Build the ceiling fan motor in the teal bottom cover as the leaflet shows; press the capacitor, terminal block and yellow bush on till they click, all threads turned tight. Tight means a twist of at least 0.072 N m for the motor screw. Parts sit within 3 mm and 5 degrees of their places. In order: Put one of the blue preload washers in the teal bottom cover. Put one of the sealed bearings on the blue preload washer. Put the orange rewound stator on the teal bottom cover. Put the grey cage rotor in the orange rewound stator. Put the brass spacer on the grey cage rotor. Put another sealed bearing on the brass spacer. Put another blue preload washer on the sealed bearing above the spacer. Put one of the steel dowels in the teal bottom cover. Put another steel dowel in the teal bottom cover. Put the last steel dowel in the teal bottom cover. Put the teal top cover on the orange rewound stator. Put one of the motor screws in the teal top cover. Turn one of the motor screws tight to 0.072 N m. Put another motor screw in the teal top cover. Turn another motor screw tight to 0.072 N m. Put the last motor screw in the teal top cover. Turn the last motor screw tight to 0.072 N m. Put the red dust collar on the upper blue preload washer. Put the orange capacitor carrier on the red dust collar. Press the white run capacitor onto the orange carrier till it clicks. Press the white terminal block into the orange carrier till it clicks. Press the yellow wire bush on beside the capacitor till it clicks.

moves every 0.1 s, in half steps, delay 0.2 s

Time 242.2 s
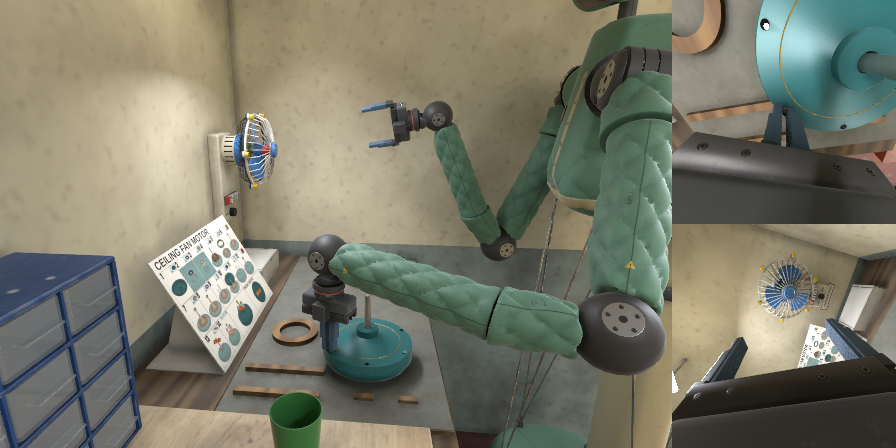C516 R523517575403516519523590537110e641614582 L496630448500600500575500434008e603578381

L503494503499614501500
L503494503500612500500
L504494501500612500500
L503494500500610500500
L503494500500614500500
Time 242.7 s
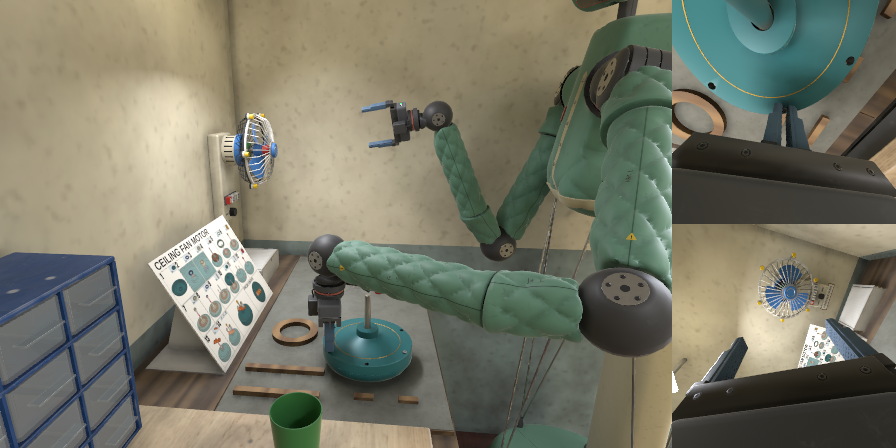C516 R523517575403517519523590537110e641614582 L496630448500600500485500401008e597565373

L503494500500612500500
L503494500500614500500
L503494500500614500500
L503494500500614500500
L503494500500614500500
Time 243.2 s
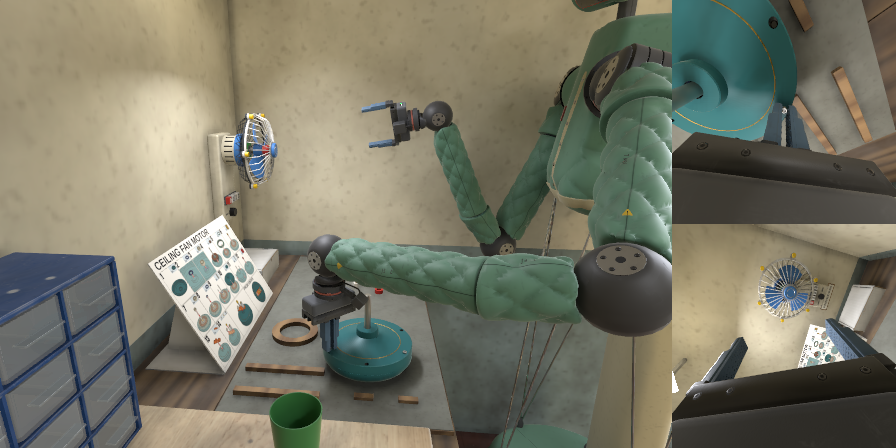C516 R523517575403516519523590537110e641614582 L496630448500600500408500460008e592555369

L503494500500612500500
L503494500499614501500
L503494500500614503500
L501494501500614500500
L501494501500604500500
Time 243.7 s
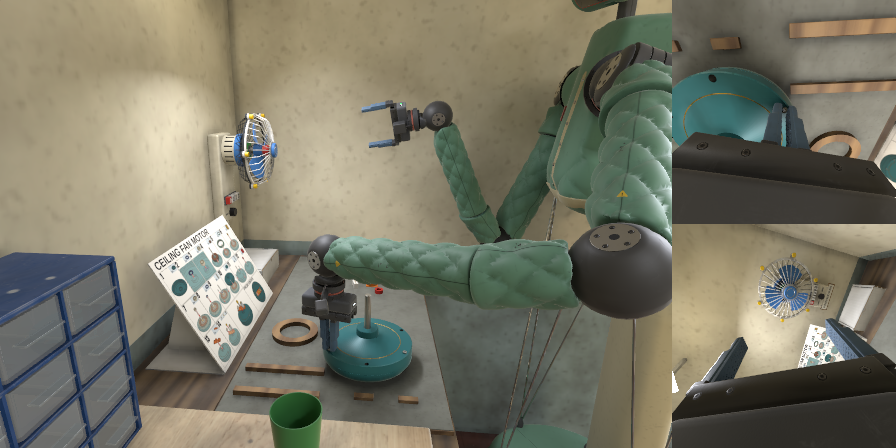C516 R523517575403517519523590537110e641614582 L496630448500600500417500556008e589548367

L501494501500594500500
L501494501501568501500
L503494500500536500500
hold
hold
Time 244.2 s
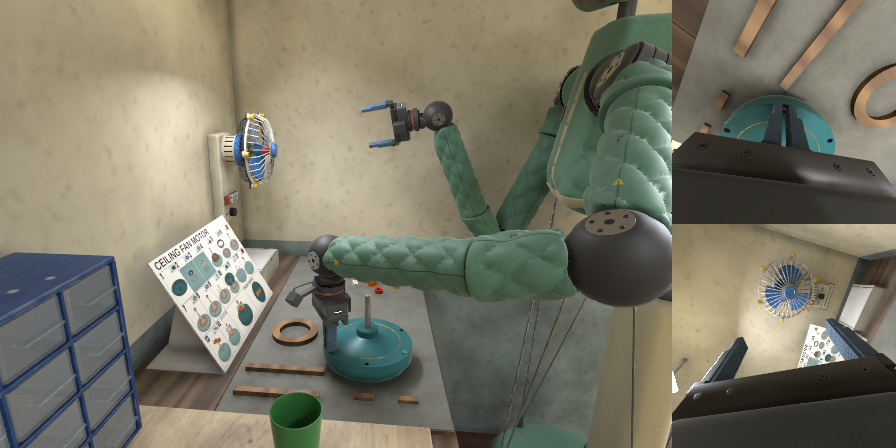C516 R523517575403517519523590537110e641614582 L496630448501600500470500595007e587545366

hold
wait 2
L501494501500534500500
L501494501500568500500
L501494501501584501500
L501494501500580503500
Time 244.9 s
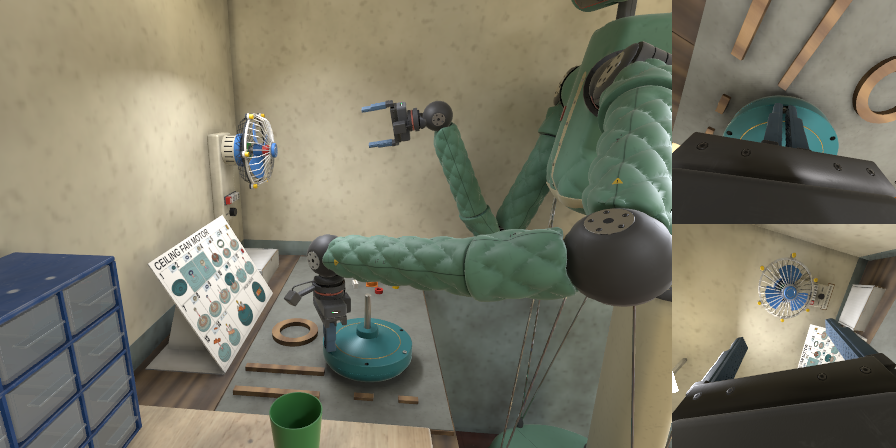C516 R523517575403516519523590537110e641614582 L496630448501600500486500599007e586543366

L503494500499552501500
L503494500500520500500
hold
hold
hold
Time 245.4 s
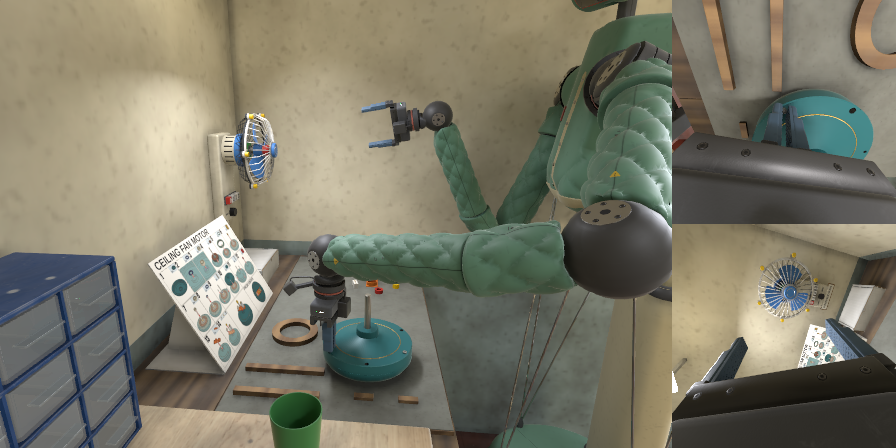C516 R523517575403517519523590537110e641614582 L496630448500600500531500595007e586542366

hold
L503494500500500500510
L503494500500500500509
hold
hold
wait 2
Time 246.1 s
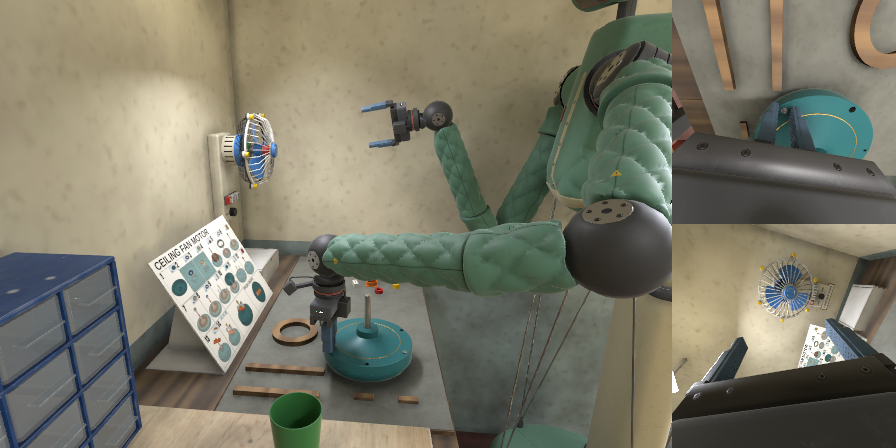C516 R523517575403516519523590537110e641614582 L496630448500600500531499595016e586541365

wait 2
L504490504499500501506
L506482509499498501500
L510474518500494500500
L517470531500488500500
L523466550500480500500
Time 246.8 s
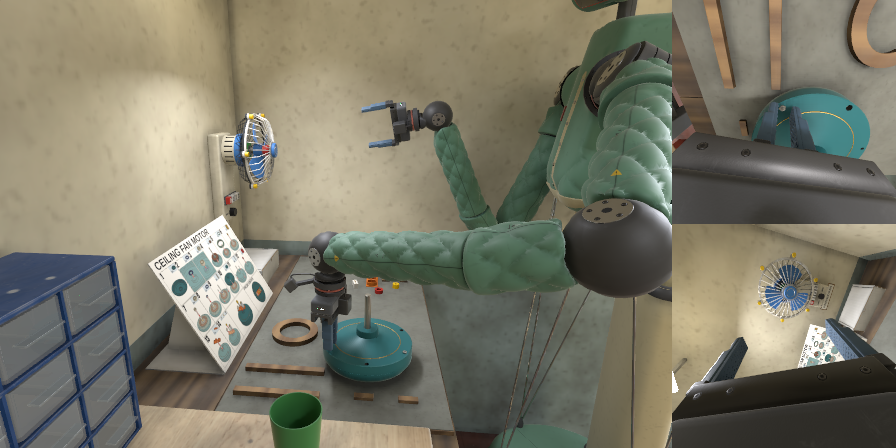C516 R523517575403516519523590537110e641614582 L496628449500600500530500595022e586541365

L529464564500474500500
L536468580500468500500
L541478588500462500500
L544486594500460500500
L544492597500460500500
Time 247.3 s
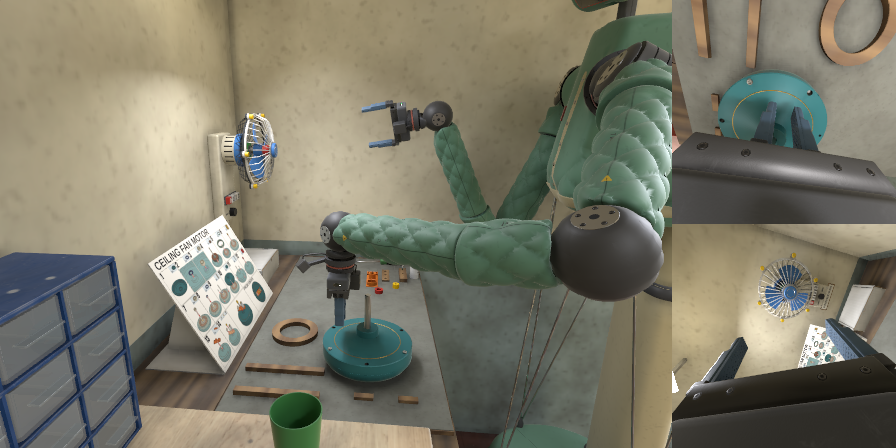C516 R523517575403517519523590537110e641614582 L504621466500600500505500600022e583546370

L543498595500460500500
L544500594500460500500
L547502597501460499500
L544502597500460500500
L543504595500460500500
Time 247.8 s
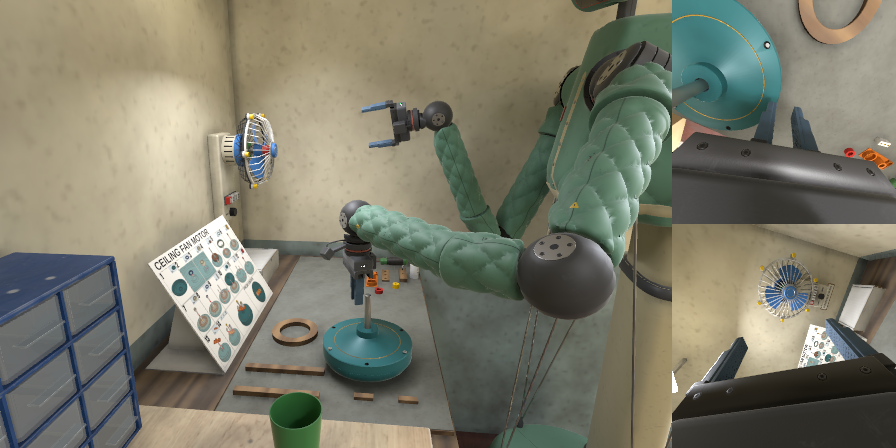C516 R523517575403517519523590537110e641614581 L514620488500600500473500596022e580556379

L543502592500460500500
L544502594500460500500
L544502597500460500500
L544504597500462500500
L546504595500460500500
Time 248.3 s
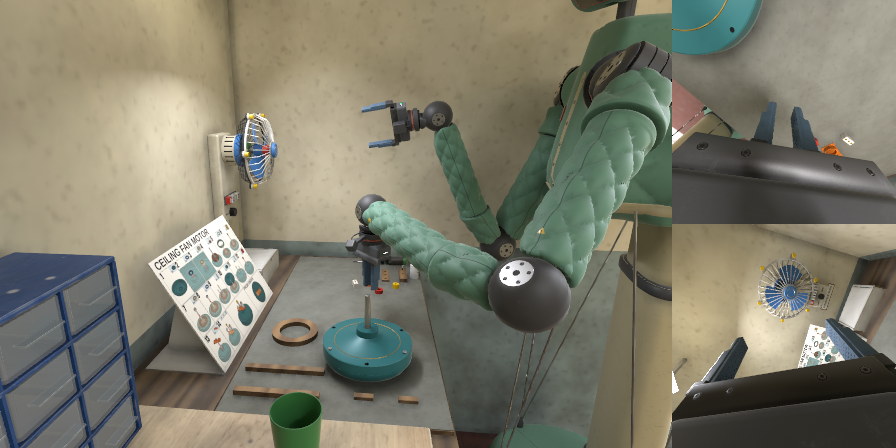C516 R523517575403517519523590537110e641614581 L525622512500600500441500581022e577571396

L546504595500460500500e502562591
L543502592500460500500e506560592
L543504595500460500500e509558595
L544502597500460500500e512552598
L546504595500462500500e509544595
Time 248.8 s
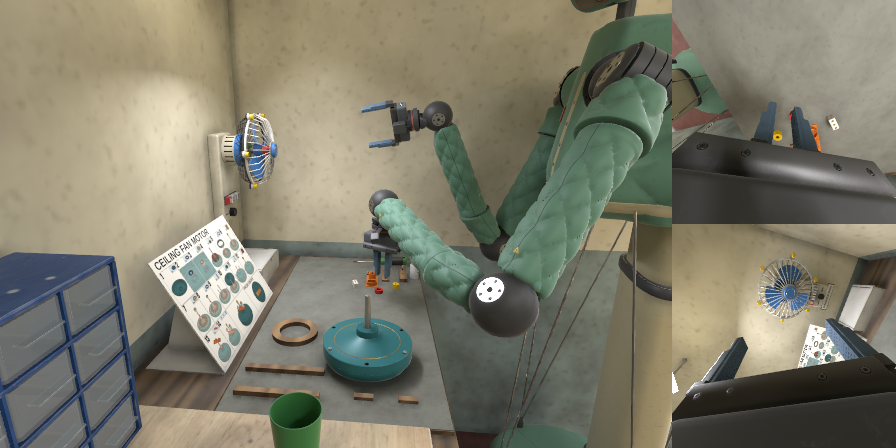C516 R523517575403517519523590537110e640614581 L536623536500600500416500555022e577587417

L544502594500462500500e489522583
L543504592500460500500e482512582
L541502594500460500500e474502579
L544504594500460500500e489512586
L541504591500462500500
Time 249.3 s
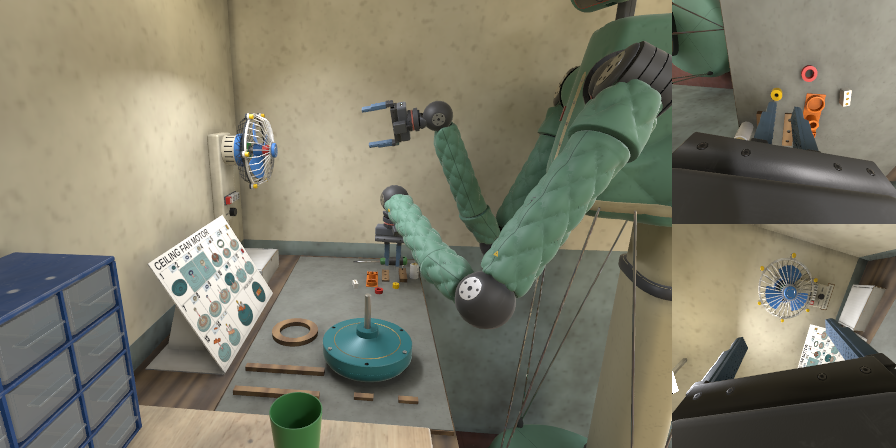C516 R523517575403517519523590537110e640614581 L547625561500600500402500522022e578596440

L543508590500464500500
L539512582500466500500
L533514568500470500500
L526514553501476501500
L517510534501486501500
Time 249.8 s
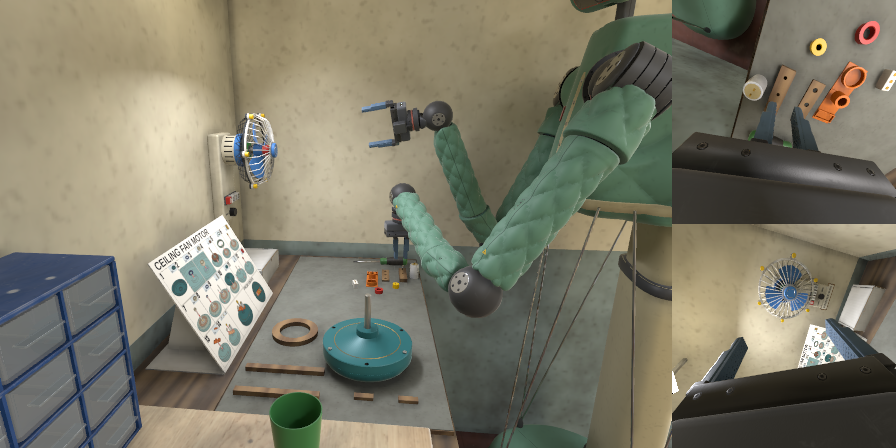C516 R523517575403516519523590537110e640614581 L557628584501600500401501488022e582603465

L511508520500492500500
L506504509500496500500
hold
hold
hold
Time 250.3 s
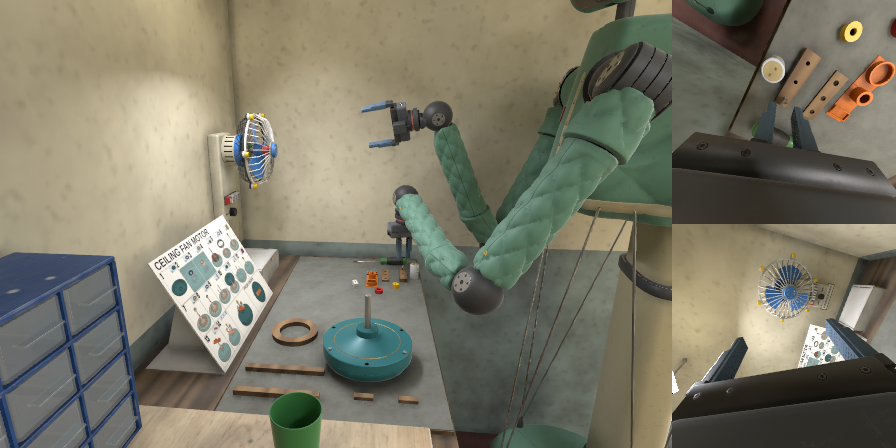C516 R523517575403517519523590537110e640614581 L560630590500600500402500480022e585605470

hold
hold
hold
L503500500
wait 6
L500500500
L500506500
L501514501
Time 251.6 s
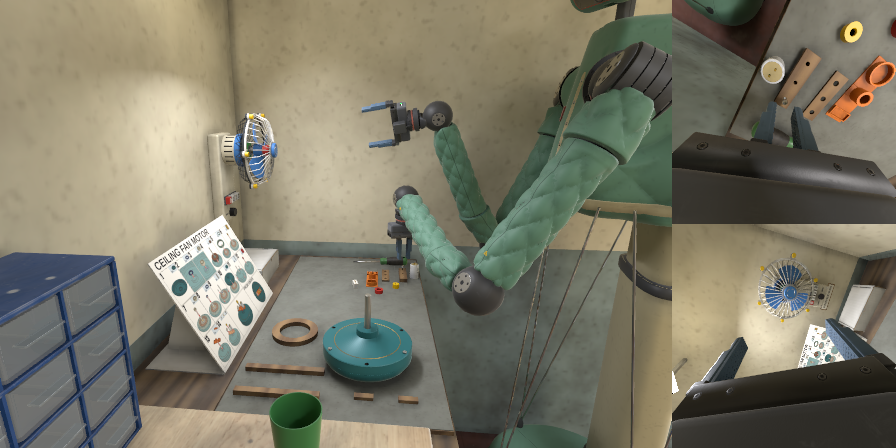C516 R523517575403517519523590537110e640614581 L560631589500600500402500480022e585605470

L503520500
L501524501
L500524500
L501518501
L501510501
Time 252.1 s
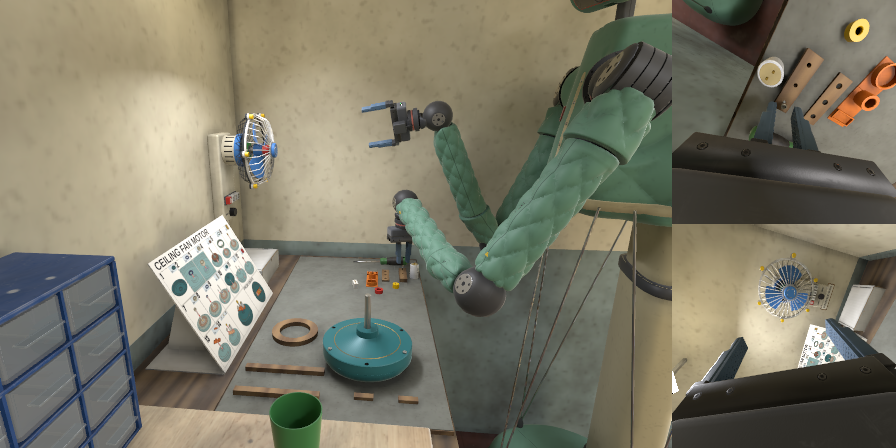C516 R523517575403517519523590537110e640614581 L559636590500600500402500480022e586606469

L501502501
hold
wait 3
L503498500500500500478
hold
hold
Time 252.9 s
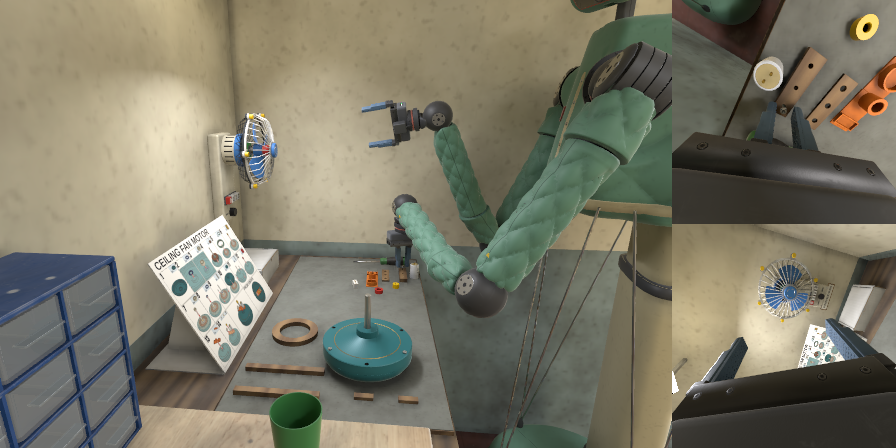C516 R523517575403517519523590537110e640614581 L559638590500600500402500480022e587606469

hold
hold
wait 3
L503490500
L503480500
L501472501
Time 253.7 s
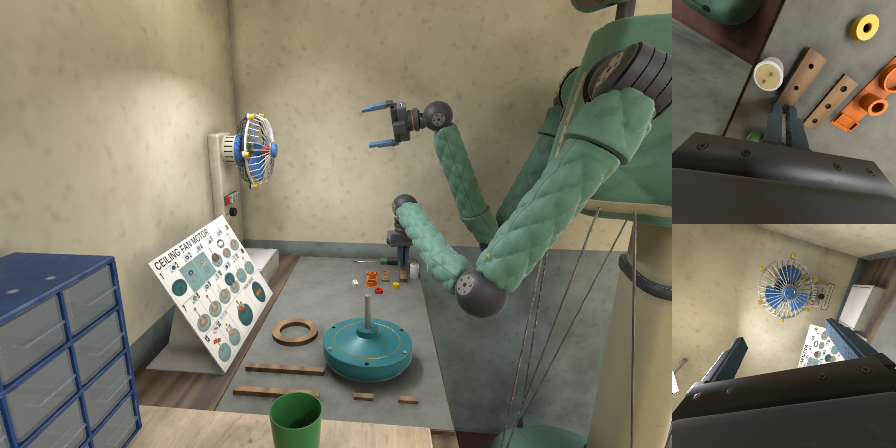C516 R523517575403517519523590537110e640614581 L559638589500600500402500480007e587606469

L500468500
L500466494500498500500
L499466487500496500500
L493472473500490500500
L486480457499484501500e496496470
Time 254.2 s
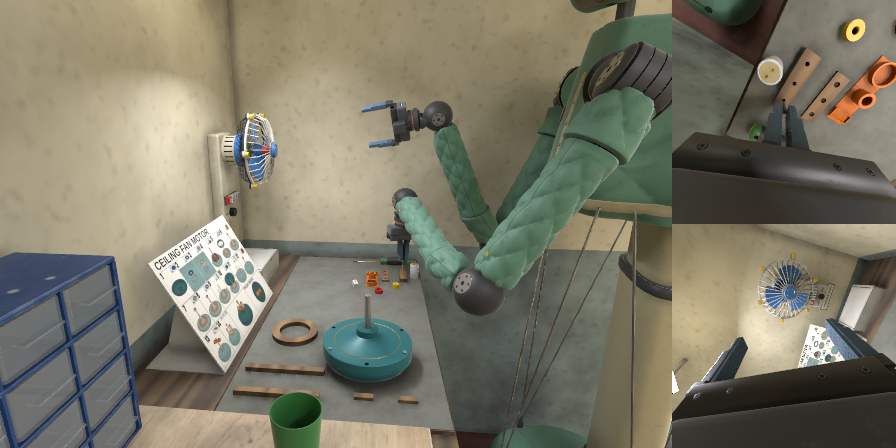C516 R523517575403516519523590537110e640614581 L559632589500600501402500479007e585605469

L478488438500476500500e477482442
L473490420500470500500e473476423
L467490406500466500500e469468408
L466490396499462499500e486474405
L463488393499462499500e498480409
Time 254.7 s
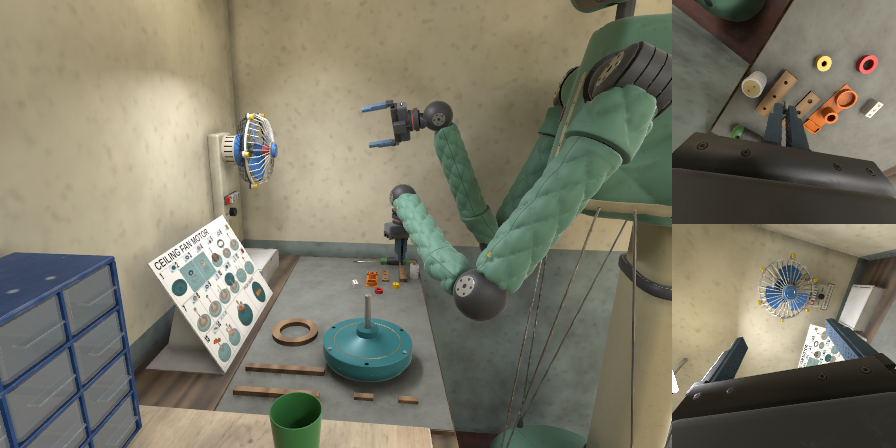C516 R523517575403517519523590537110e640614581 L554627574500600501408500461007e581601452

L466490394500460500500e494470402
L464490395499460501500e494466402
L463488396500460500500e508474414
L463490396499460499500
L464490395500460500500
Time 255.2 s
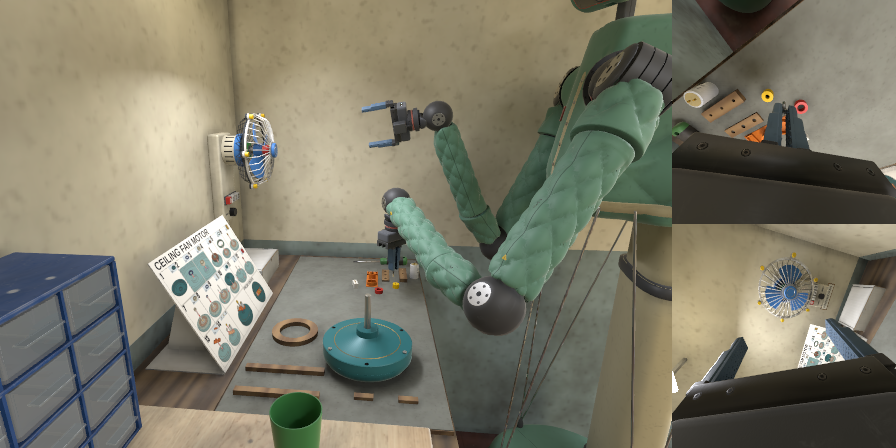C516 R523517575403516519523590537110e640614581 L544625550500600501425500434007e580595431

L464490395499462501500
L464488392499460501500
L464488395497460500500
L463490393500460500500
L463490393500460500500
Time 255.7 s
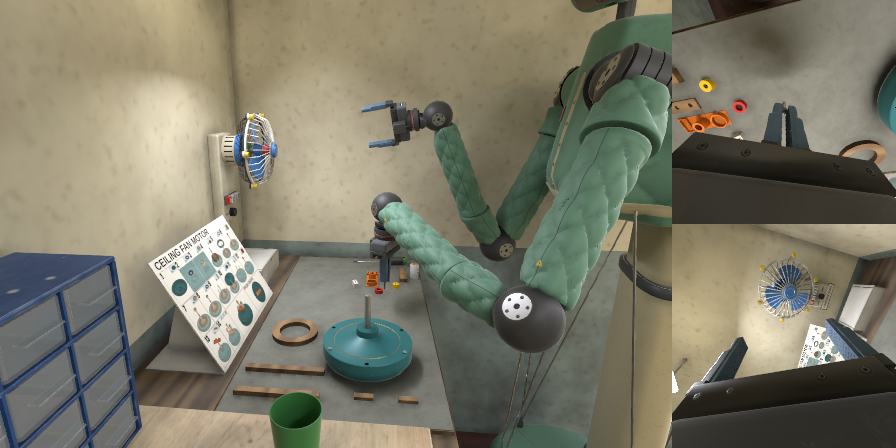C516 R523517575403516519523590537110e640614581 L534623522500600501452500412007e588591410

L464490395500462500500
L467492403499464501500
L469494411499466501500
L475496429500472500500
L482498447500480500500
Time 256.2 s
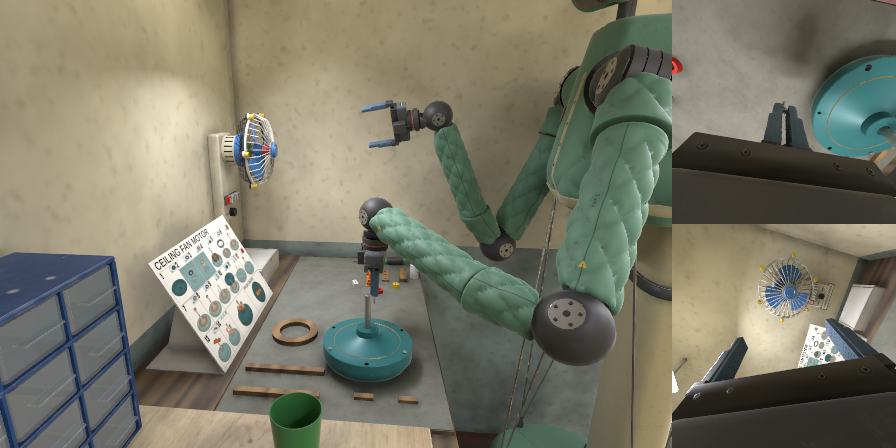C516 R523517575403516519523590537110e640614581 L523621493500600501489500401007e597584391

L488500464499486501500
L495500480497492500500
L500498492
hold
hold
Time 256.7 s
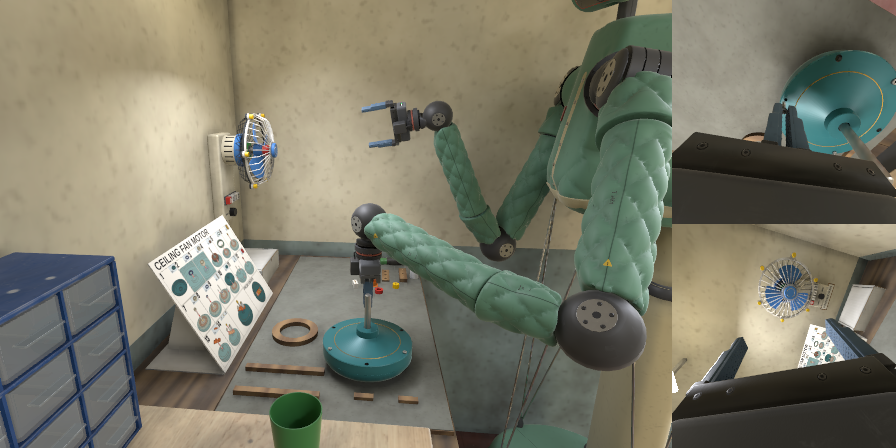C516 R523517575403517519523590537110e640614581 L519622482500600500503500400007e600582386

hold
hold
hold
L503496503
hold
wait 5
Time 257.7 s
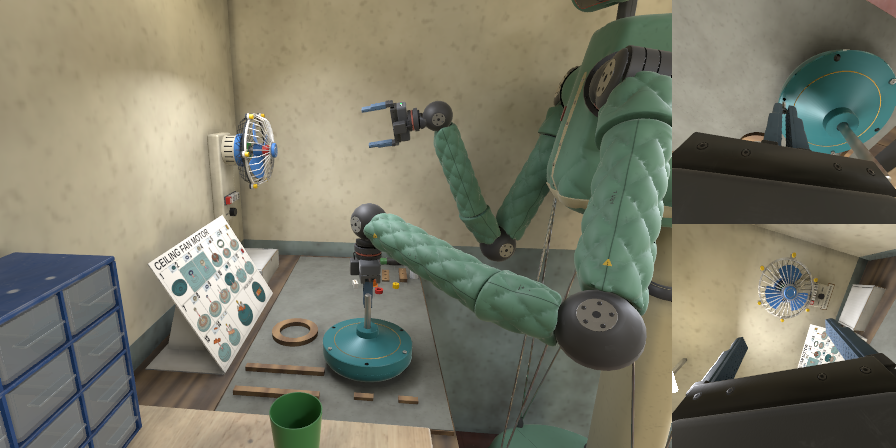C516 R523517575403517519523590537110e640614581 L519622482500600500503500400007e600582387

L504498501
L504500501
L503502500
L503504500
L503508500
L504510501
L503508503
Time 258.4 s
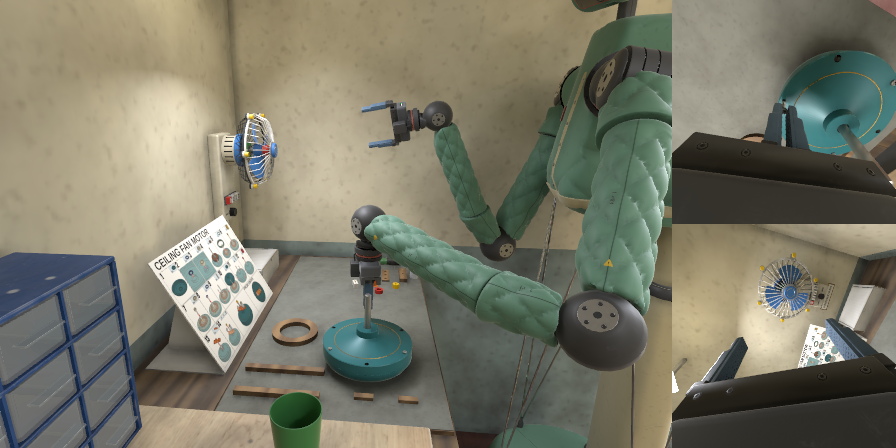C516 R523517575403517519523590537110e640614581 L520623482500600500503500400007e600582386

L501506501
L501504501
hold
hold
hold
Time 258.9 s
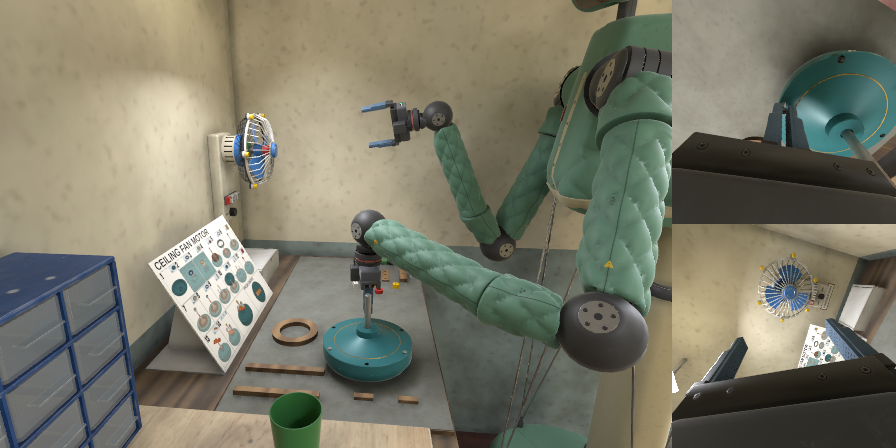C516 R523517575403517519523590537110e640614581 L520626482500600500503500400007e601582387

L503502500
L503508500
L503516500
L503518503
L503516503
L503510500
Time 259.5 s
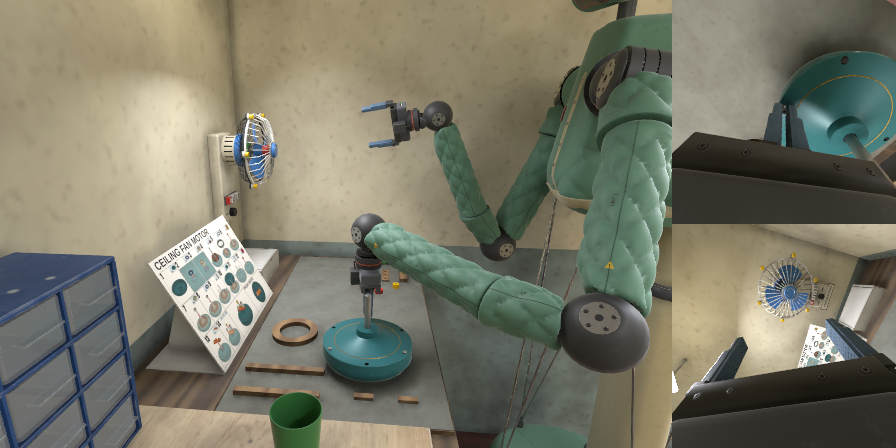C516 R523517575403517519523590537110e640614581 L520629482500600500503500400007e602583387

hold
hold
hold
L501502501500530500500
L501502501500562500500
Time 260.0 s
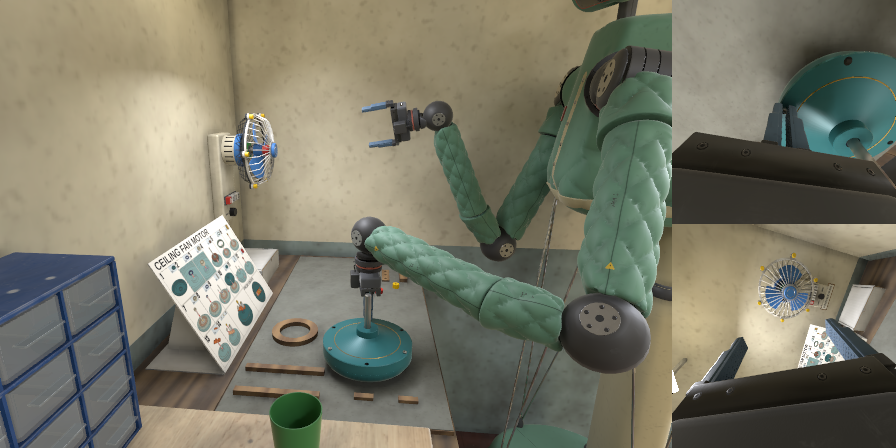C516 R523517575403516519523590537110e641614581 L520630482500600500502500400007e602583387

L501502501501590501500
L501502501501604501500
L501502501500610500500
L501502501500614500500
L501502501500614500500
